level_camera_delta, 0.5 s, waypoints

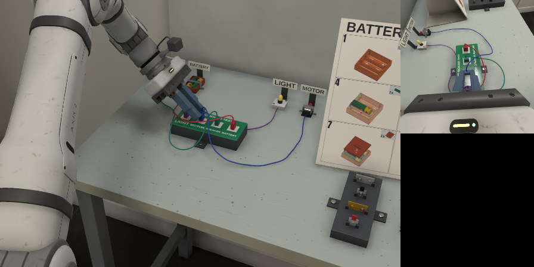R -15 628 914, 65 70 -29, -41 1 -91, 13. Camera 680, -1 60 80, 100 1 0

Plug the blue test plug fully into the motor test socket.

R501512499500500501494
